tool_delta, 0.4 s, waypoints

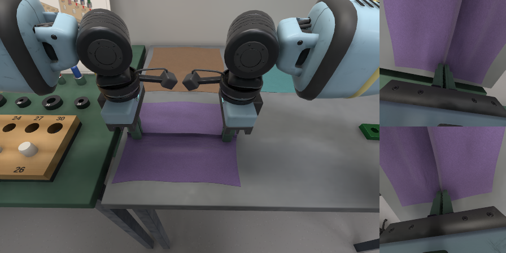R 84 334 256, -1 100 0, 0 0 100, 3. L -121 334 263, 0 100 1, -2 1 -100, 3. Base. Head 0 50. Camera 348, 0 77 64, 100 0 0

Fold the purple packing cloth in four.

R500501468500500500503 L500500468500500500503 B500500500
